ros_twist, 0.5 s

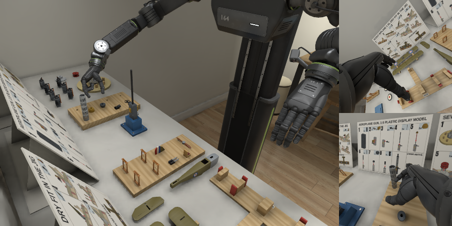R 507 -356 914, 7 68 -73, 99 -12 -2, 29, tips 13 11 104, 12 68 105, 6 37 62, -8 34 55, -18 32 50. L 395 327 1077, 0 0 -100, -100 0 0, 81, tips 13 10 103, 18 -89 104, 3 -90 105, -11 -90 102, -24 -88 86. Base. Camera 884 454 1384, -59 -60 -54, -73 68 4

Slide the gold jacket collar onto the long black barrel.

right_twist: {linear: {x: 0.022, y: -0.040, z: -0.074}, angular: {x: -0.08, y: -0.02, z: -0.13}}
right_gripper: {position: 0.029}
right_thumb: {thumb_x: 0.000, thumb_y: 0.000, thumb_z: 0.000}
right_index: {index_x: 0.000, index_y: 0.000, index_z: 0.000}
right_middle: {middle_x: 0.000, middle_y: 0.000, middle_z: 0.000}
right_ring: {ring_x: 0.000, ring_y: 0.000, ring_z: 0.000}
right_little: {little_x: 0.000, little_y: 0.000, little_z: 0.000}
left_twist: {linear: {x: 0.000, y: 0.000, z: 0.000}, angular: {x: 0.00, y: 0.00, z: 0.00}}
left_gripper: {position: 0.081}
left_thumb: {thumb_x: 0.000, thumb_y: 0.000, thumb_z: 0.000}
left_index: {index_x: 0.000, index_y: 0.000, index_z: 0.000}
left_middle: {middle_x: 0.000, middle_y: 0.000, middle_z: 0.000}
left_ring: {ring_x: 0.000, ring_y: 0.000, ring_z: 0.000}
left_little: {little_x: 0.000, little_y: 0.000, little_z: 0.000}
cmd_vel: {linear: {x: 0.000, y: 0.000}, angular: {z: 0.000}}
